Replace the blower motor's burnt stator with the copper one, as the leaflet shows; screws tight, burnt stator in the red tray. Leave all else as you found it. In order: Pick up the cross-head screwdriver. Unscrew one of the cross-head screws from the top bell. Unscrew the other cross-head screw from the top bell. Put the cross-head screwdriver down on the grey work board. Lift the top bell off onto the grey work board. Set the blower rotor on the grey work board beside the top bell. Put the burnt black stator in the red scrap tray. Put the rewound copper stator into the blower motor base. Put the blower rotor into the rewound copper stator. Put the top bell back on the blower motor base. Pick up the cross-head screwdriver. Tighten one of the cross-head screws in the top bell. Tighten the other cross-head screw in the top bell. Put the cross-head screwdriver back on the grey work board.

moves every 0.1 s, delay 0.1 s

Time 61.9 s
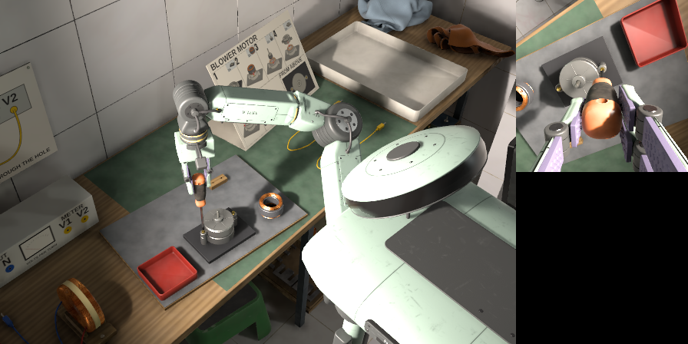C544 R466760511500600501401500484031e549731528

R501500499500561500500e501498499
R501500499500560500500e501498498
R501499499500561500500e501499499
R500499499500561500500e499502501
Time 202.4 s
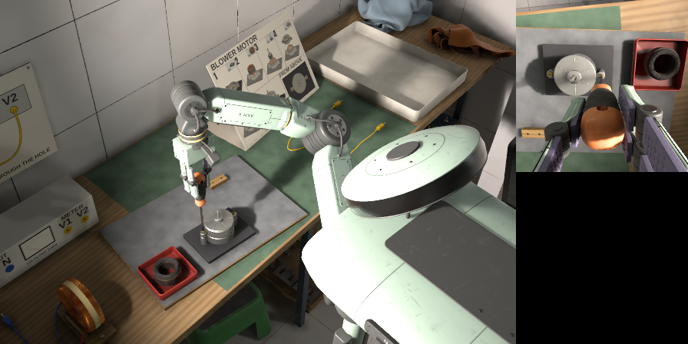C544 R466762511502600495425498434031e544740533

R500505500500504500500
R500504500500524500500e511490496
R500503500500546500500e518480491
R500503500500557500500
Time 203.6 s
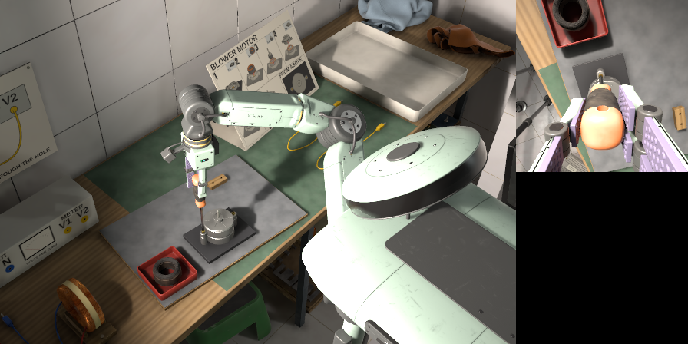C544 R466763510495600500467498594031e552733529

R499503500500562500500e497498499
R499503500500562500500e496499499
R499503500500561500500e495499499
R500503500500560500500e496497498
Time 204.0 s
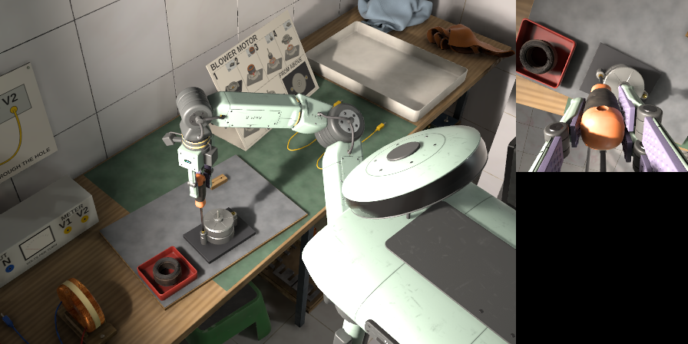C544 R466763510497600504552498585031e550732529

R500503501500561500500e497497498
R500503501500562500500e495500500
R500503501500561500500e495499499
R500503500500560500500e497498498
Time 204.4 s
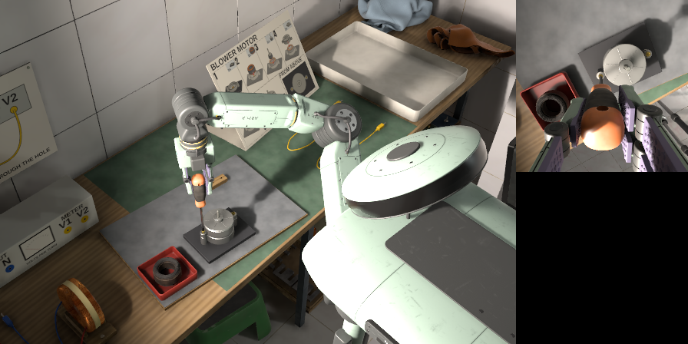C544 R466763510501600505599498515031e549731528

R500503500500560500500e496501500
R500503500500562500500e500495497
R500502501499557500500
R500500501500538500500e505489493
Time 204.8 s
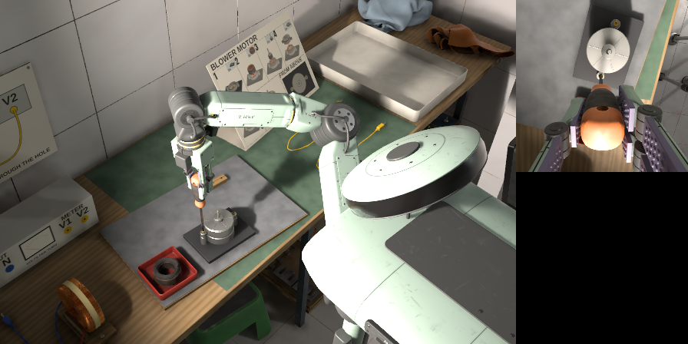C544 R466763510504600503576498435031e547730527

R499497500500511500500
R499497500500479500500
R500498500500454500500
R500500500500442500500
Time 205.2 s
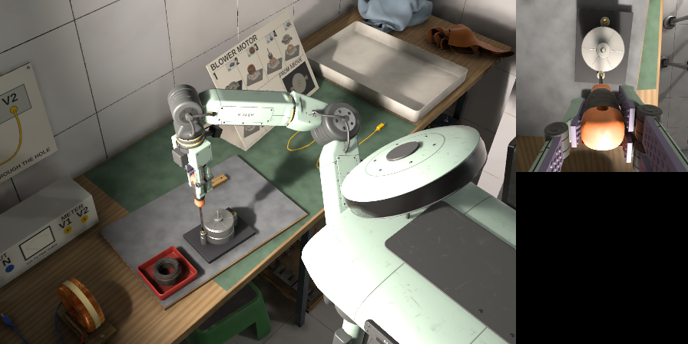C544 R466762511504600502576498435031e548728526

R500500500500440500500
R500500499500439500500
R500500500500439500500e496514507
R500500500500440499500e500506503
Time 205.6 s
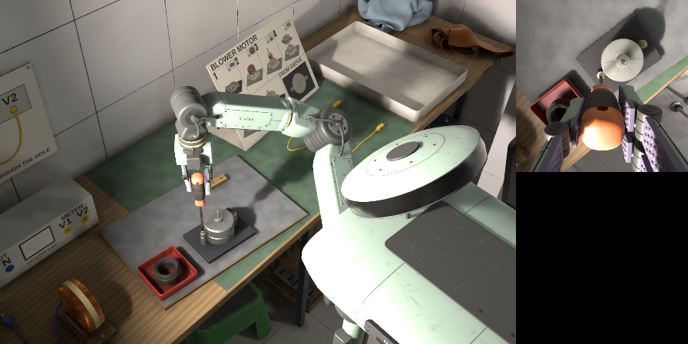C544 R466762510500600504599499516031e544738531

R500499500500440500500e504501501
R500500499500439500500e506500501
R500500500500440500500e503505503
R500500500500440500500e503505502
